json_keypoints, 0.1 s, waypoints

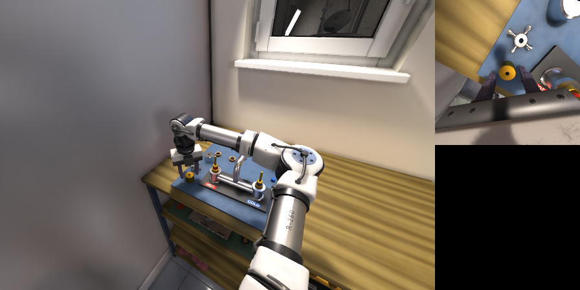R 691 252 48, 0 0 -100, 56 -83 0, 51. Base. Camera 255 22 527, 79 20 -58, 25 -97 0
{"arm": {"points": [690.3, 251.6, 168.0, 670.7, 281.2, 48.0, 710.4, 222.8, 47.9]}, "base": [0.0, 0.0, 0.000]}

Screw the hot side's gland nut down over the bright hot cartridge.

{"arm": {"points": [691.2, 252.5, 151.9, 671.4, 281.7, 31.8, 711.0, 223.2, 31.9]}, "base": [-0.1, 0.0, 0.000]}
